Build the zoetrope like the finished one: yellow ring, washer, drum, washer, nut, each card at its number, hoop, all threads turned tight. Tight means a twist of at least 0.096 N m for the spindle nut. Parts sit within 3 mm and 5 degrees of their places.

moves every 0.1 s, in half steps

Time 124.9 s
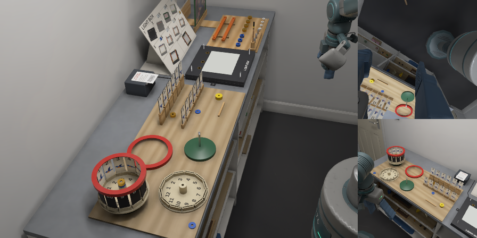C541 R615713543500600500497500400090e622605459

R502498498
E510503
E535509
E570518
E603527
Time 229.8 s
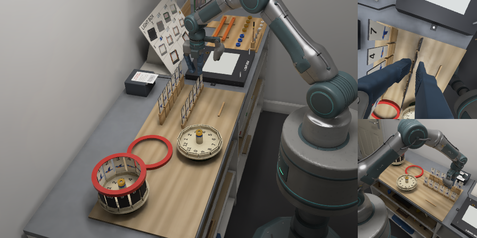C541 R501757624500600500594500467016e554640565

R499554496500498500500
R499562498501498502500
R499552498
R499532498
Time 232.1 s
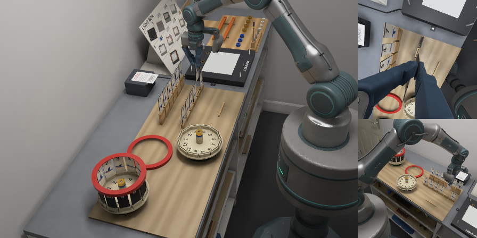C541 R499743622500600501595501468002e556635561

R482444424
R473468389496500499500
R467490366494500500500
R467504359491500499500
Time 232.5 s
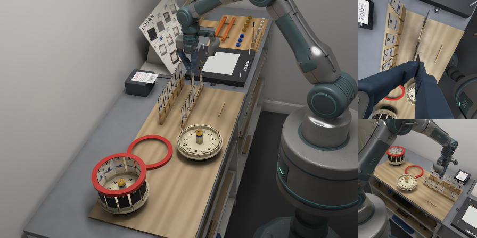C541 R494738600500600498595499468002e557627550

R467514359491500499500
R464518358493502498500
R463516356494502500500
R465516358492500501500
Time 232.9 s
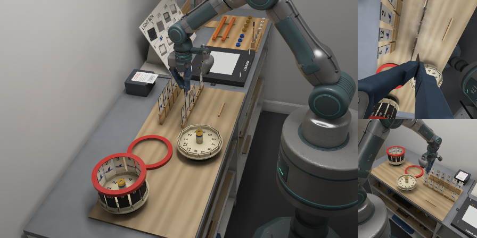C541 R486742572501600494594497467002e553624539

R470514366492500501500
R473514380492500501500
R475510400
R481510422496500499500
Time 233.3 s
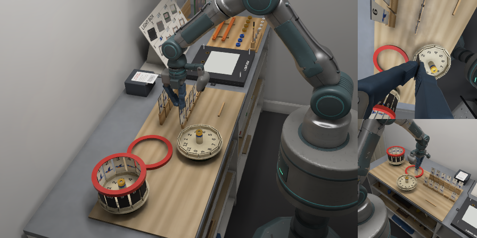C541 R481745550501600490594495467002e550623530

R488516447
R495526468
R499528485498500501500
R500522494
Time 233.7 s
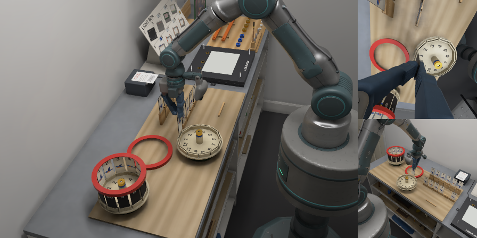C541 R479750544502599489594495467002e547625527

R501512497
R502504499
hold
hold
hold
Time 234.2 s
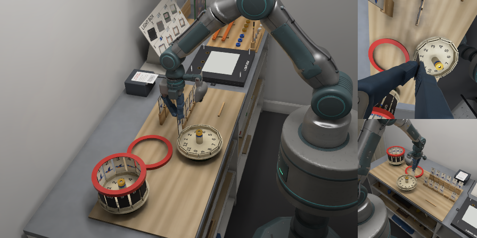C541 R479751544502599489594495467002e546626528

R501510496500502500500
R501520496
R501522496
R499514498
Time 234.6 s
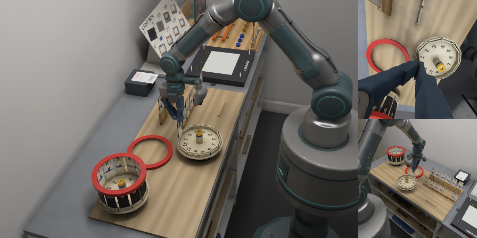C541 R479755544502599489594494466002e544627528

R499506498
R498502501
R499502503
R502502506501502502500
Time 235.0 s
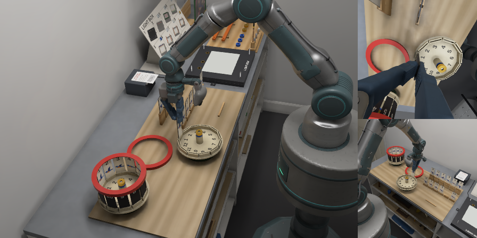C541 R478756544502599488594494466002e543628529

R503506503
R504510499504502505500
R503512497
hold
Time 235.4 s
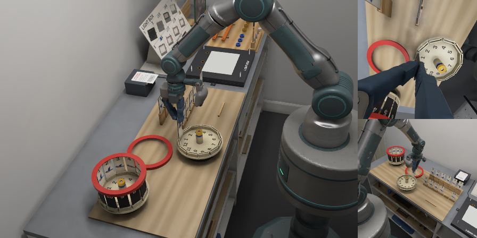C541 R479756544501599490594496465002e544627528

hold
R502496499
R504478499
R504472499500498500500
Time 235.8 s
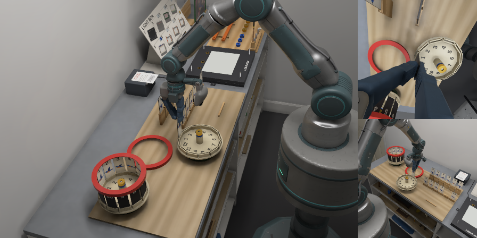C541 R479754544500599490594496465002e545627528

R506476498499498498500
R504486499
R504492499499500498500
hold
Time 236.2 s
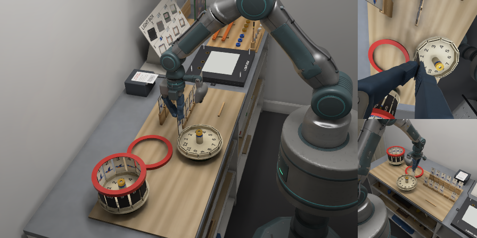C541 R479752544502599489594495466002e546626528

hold
hold
R501502497
R499508498500502500500
R499512498
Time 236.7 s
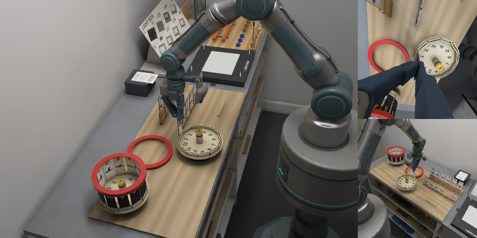C541 R479753544502599489594495465002e545626528

R501512497
R500506500
R498502501
R501500502500502500500
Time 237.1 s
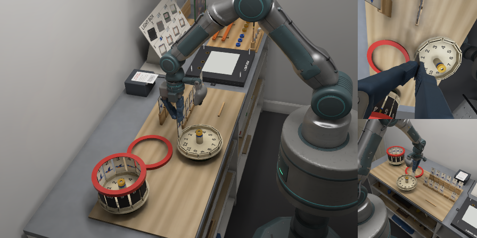C541 R479755545502599489593494465002e544627529

R505500502
R506502500501502502500
R506506498503500503500
hold
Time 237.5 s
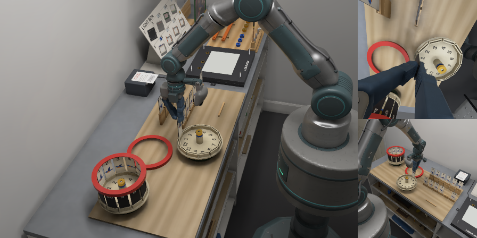C541 R479756545501599489593496464002e544627529

hold
hold
R501502491509498501500
R501508485515496501500
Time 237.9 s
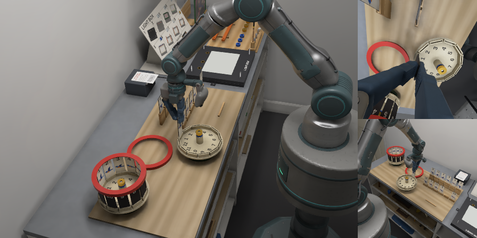C541 R479757545500600492593497464002e544627528

R500510483517496500500
R501510487511496500510
hold
hold
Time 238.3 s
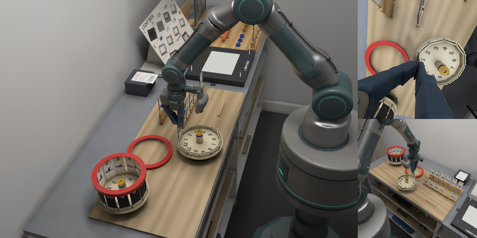C541 R479759542500600500594500467010e543627524

hold
hold
hold
R504484499
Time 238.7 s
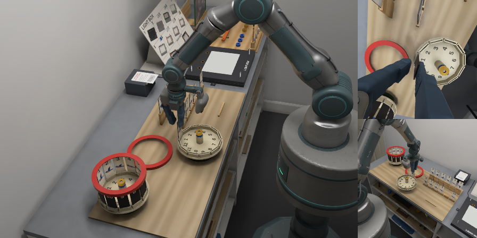C541 R479759542500600500594500467016e543627524

R506470498
R506452498
R504448499
R498452511
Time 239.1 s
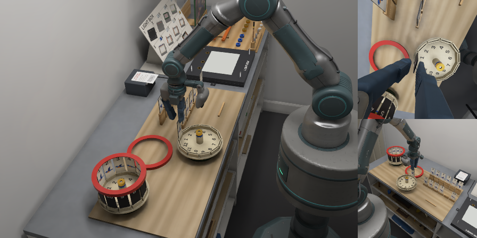C541 R480751542500600500594500467016e547623523

R495466529
R491476565
R485484596
R482486623
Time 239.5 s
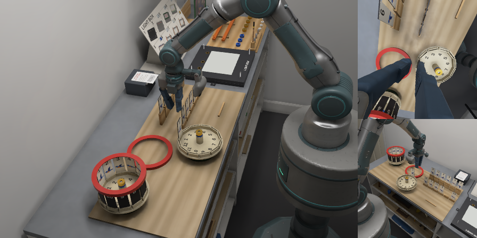C541 R477746554500600499594500467016e548624528

R480486634
R479484639
R478482637
R480484630
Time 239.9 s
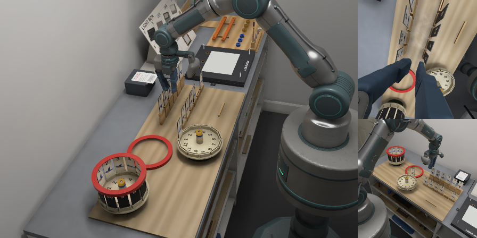C541 R473743581500600499594499467016e544632542

R481486619
R484488599
R487490579
R493498553
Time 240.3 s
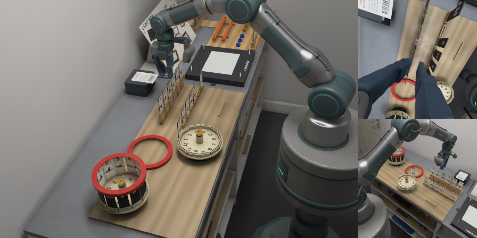C541 R469741602500600499594499467016e541642552

R497510535503500501500
R499518515
R499518504
R501512497
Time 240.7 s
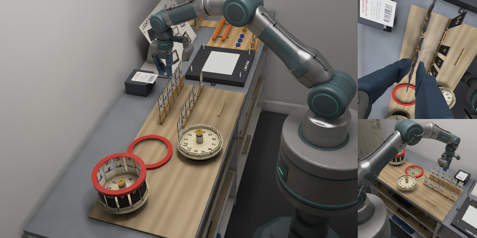C541 R468745608500600500594500467016e540646556

hold
hold
hold
hold
R503514497
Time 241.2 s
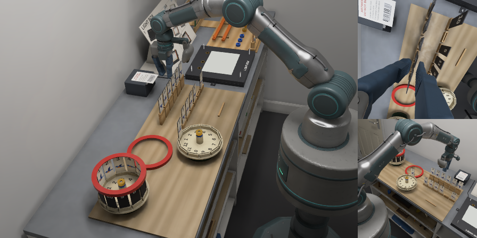C541 R468745607500600500594500467016e540646556

R503532497
R502554495
R502560495
R502554495503498501500
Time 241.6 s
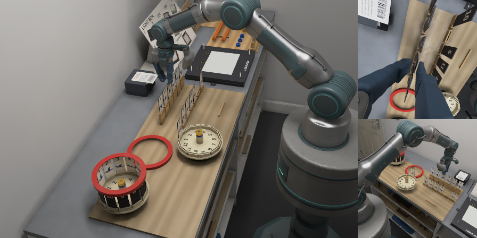C541 R468755607500600500594500467016e538650557

R499532498
R499512498
R501502497500500500500
hold
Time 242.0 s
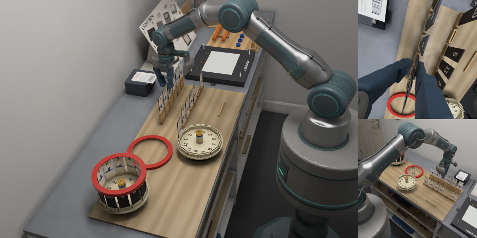C541 R468760607500600501595500467016e536652557

R502496499500500500484
hold
hold
hold
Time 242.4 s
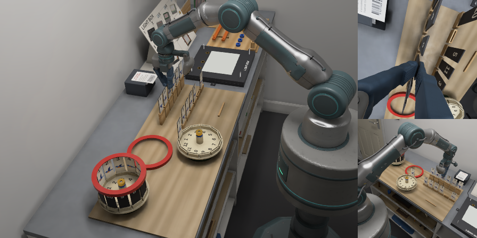C541 R468760607500600501595500467002e536652557

hold
hold
hold
R503482497
R503466497
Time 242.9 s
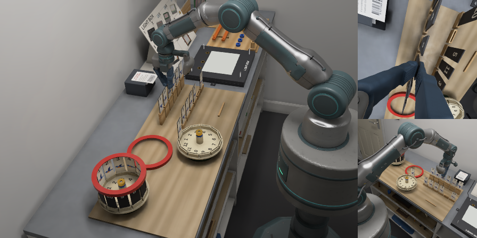C541 R468759607500600501595500467002e537651557

R501446497
R503436497
R504430492500502500500
R510436480497506499500
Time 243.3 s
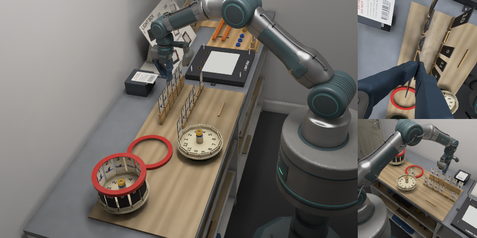C541 R468748607500600501594501467002e539646555

R518452447496514499500
R531470414494522500500
R540486383494530500500
R547494370491536500500
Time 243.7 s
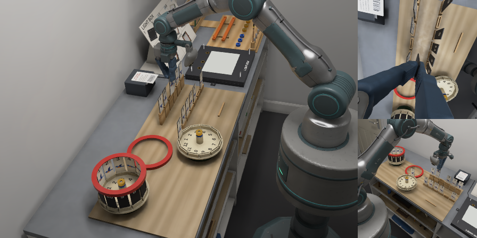C541 R473741592499600498589500454002e545635547

R546498363491538500500
R546496367491536501500
R543496380490532500500
R537498396490528500500
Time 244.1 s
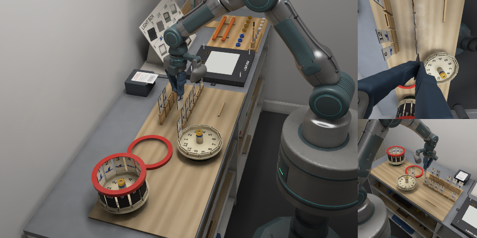C541 R482741566497600493575497434002e552623535

R529502418493522501500
R522508439496516501500
R513526463496510502500
R507544480
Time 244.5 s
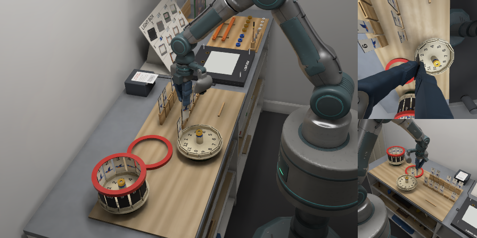C541 R486744553495599490566495425002e555619530

R504544490
R501528496500500500500
R504512498
hold
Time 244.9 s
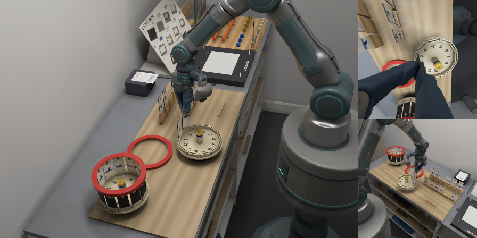C541 R486751552496599489566495425002e552622531

hold
hold
hold
R497512495
R492526493500502497500
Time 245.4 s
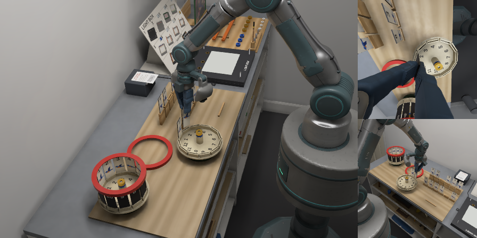C541 R486752552496599489566495425002e552622531

R494526495
R497516497
R502504501
R500502503
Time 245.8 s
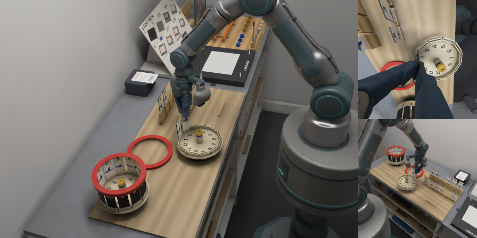C541 R485756552497599489565494424002e549625532

R502504504
R506504502502502501500
R506508500503502503500
R505512497506502502500
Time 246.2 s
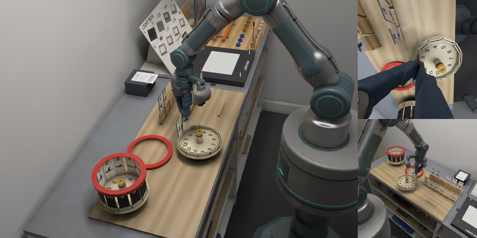C541 R485756552496599489564494424002e549625532

R503514497
hold
hold
R503500500
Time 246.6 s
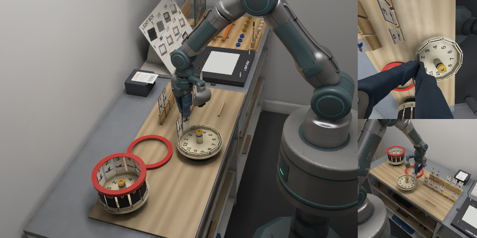C541 R485756552497600491564495423002e549625532

R504486498
R504480498499498502500
R507478495
R505484497497498500500
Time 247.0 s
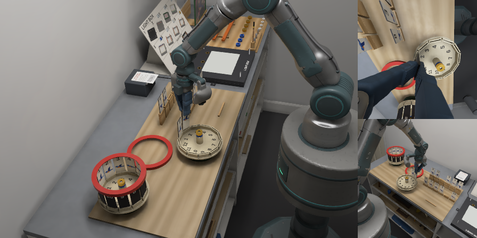C541 R486753552496599490565495424002e551623531

hold
hold
hold
hold
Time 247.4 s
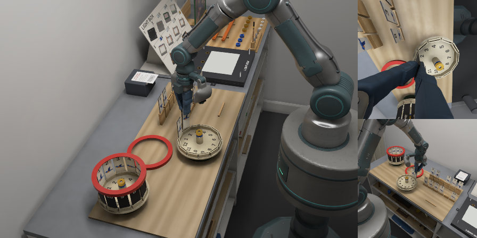C541 R486753552496599489565494424002e551623531

R501504498500502500500
R503512500501506498500
R503514500
R501510498
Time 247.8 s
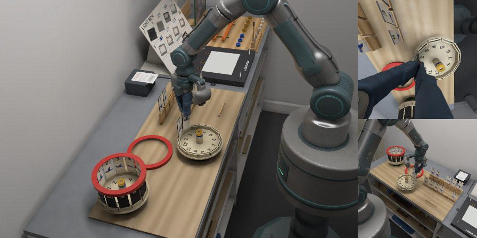C541 R486755552497599490563494422002e550624532

R500506500
R499502502
R503500503500502500500
R506502502
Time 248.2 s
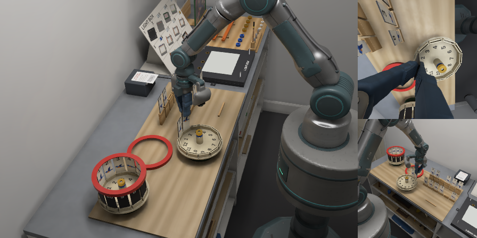C541 R486756553497599490562494422002e549625532

R507504498502502501500
R504506495503502502500
R502504494504500501500
hold
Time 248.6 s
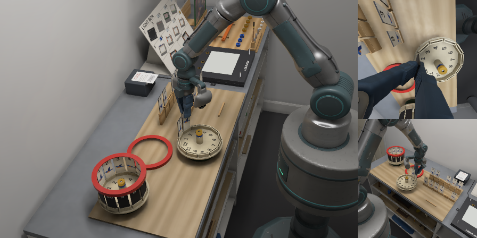C541 R486757553496600492562496422002e549625532

R502498497500500500500
hold
hold
R498502493507498495500
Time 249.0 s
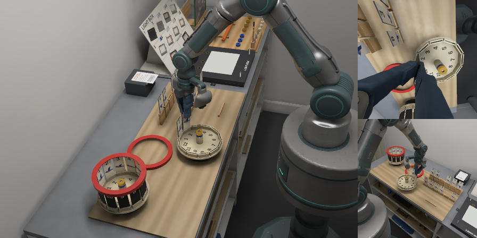C541 R486757553496600492562496421002e549625532

R494508488515496491500
R493512487515494491500
R496508489509494495510
R499504494
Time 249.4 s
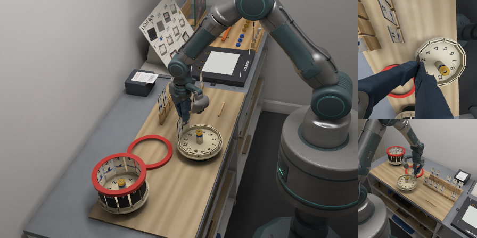C541 R485760551501600500565499424002e545626529

hold
hold
hold
hold
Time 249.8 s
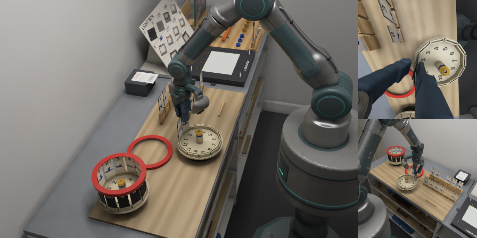C541 R485760551501600500565499424016e545626529

R504484495
R504468495
R504452495
R503448500500498500500
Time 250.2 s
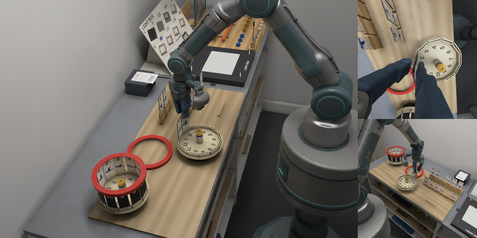C541 R485754550501600500565499424016e548624528

R504456511500494500500
R503468527500488500500
R505486558500476500500
R508498589500462500500
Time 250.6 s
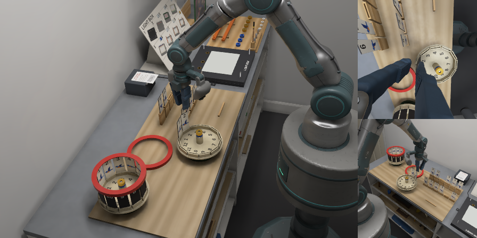C541 R486749558501600500573499432016e551622529

R511506610501454501500
R510506614501452502500
R509504599501458502500
R507504579501466502500
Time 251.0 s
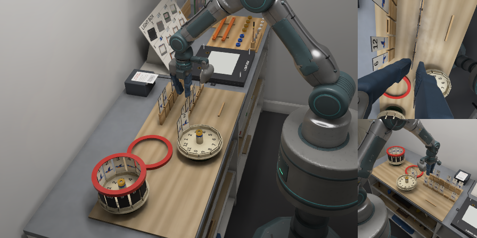C541 R487750580500600499591500458016e550627540

R506510553503476501500
R505516533502486499500
R503520514502494499500
R501520504
